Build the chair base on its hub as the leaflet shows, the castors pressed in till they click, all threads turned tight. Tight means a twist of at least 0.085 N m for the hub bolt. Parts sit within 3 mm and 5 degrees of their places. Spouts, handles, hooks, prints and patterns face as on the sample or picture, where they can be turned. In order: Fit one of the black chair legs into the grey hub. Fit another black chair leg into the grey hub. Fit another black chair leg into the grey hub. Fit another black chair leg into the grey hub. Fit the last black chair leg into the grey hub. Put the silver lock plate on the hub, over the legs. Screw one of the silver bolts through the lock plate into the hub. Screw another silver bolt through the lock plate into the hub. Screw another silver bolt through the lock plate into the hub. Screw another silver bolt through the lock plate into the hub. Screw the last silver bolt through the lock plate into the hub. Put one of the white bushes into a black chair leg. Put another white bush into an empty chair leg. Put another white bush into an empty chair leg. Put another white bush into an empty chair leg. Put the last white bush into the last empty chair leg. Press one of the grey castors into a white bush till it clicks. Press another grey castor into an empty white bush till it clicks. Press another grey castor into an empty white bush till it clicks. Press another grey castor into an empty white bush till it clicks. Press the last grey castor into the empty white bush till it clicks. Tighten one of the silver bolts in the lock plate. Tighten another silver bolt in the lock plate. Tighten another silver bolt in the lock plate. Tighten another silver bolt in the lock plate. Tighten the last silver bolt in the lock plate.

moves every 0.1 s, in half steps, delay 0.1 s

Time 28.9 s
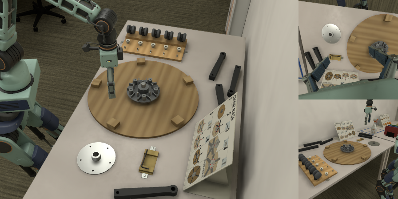C544 R465708483500600500489500599138e385606502

hold
B503500495
B509500483
B518499466
B526498451
B531498441
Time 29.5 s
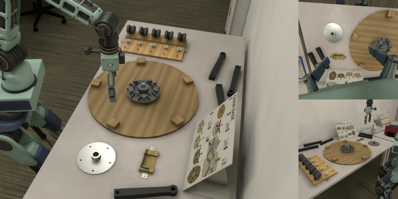C544 R468707475501600500496500600138e388606500

B534497435
B535497434
B533497437
B528498445
B521499458
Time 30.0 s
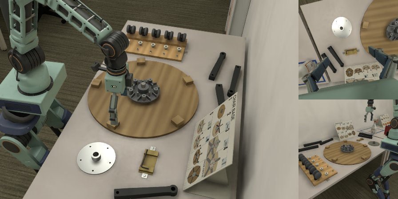C544 R475708447500600500520500598138e403606491

B513499474
B505499490
hold
hold
hold
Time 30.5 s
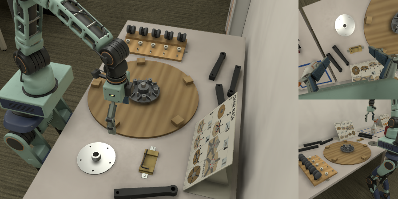C544 R475708439500600500527500596138e407606486

hold
hold
R505510489500498500460
R512522477500496500460
R521538459500496500460
R530550444500494500460
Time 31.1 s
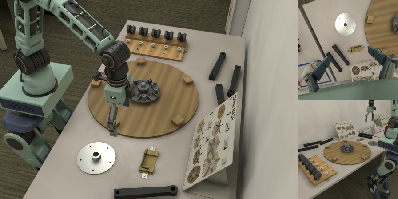C544 R476710437500600500525500597130e409607484

R536562431500490500460
R540570424500490500460
R539572423498490499461
R539570423498490499500
R540570421498490499500
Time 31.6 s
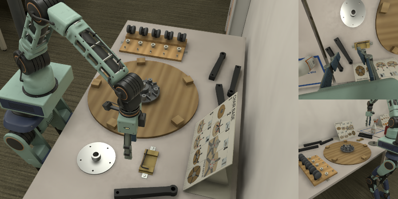C544 R486727419500600501517499598060e424619468

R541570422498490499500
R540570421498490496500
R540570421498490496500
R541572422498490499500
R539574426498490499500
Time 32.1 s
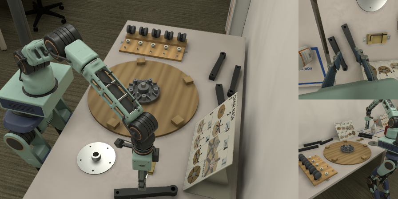C544 R497746398500600501508499600050e437641451

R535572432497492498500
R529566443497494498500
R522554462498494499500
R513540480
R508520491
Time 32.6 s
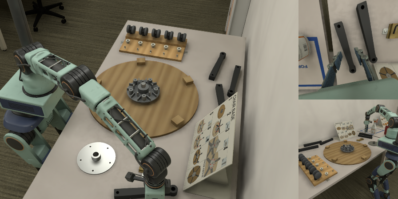C544 R505764382500600501501499600050e445670440

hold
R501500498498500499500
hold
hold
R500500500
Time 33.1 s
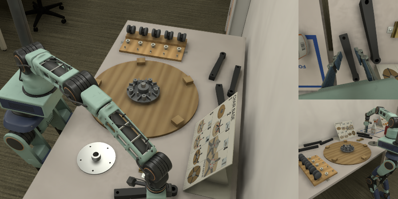C544 R506767380500600500500500600050e445673440

hold
hold
R507494500500500496500
R517490499501500491500
R533490500500500486500
R545498500499498478500
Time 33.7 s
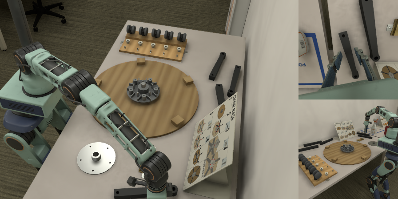C544 R509766380505600500500500600050e445672439

R540504499500498481500
R528508496500500486500
R515508498
R504504500
R502502501501500498500
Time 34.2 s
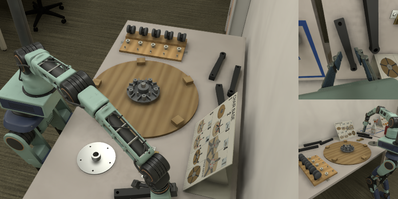C544 R517767380517598499500501600050e444672438

hold
hold
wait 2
R500510500500500500489
R500522500
R500532500
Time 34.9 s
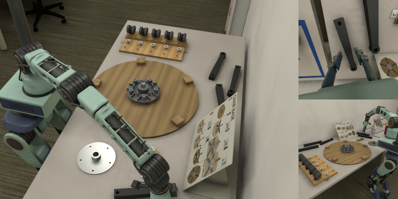C544 R517768380518598500500500600047e443673438

R500536500
R500530500
R500522500
hold
hold
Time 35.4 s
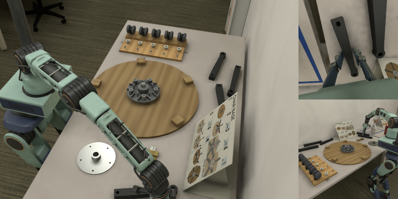C544 R517775380518598500500500600039e444678437

hold
R500500500500500500478
hold
hold
hold
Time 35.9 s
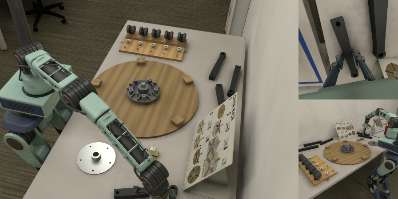C544 R517776380518598500500500600029e444678437

hold
hold
hold
hold
R500486500
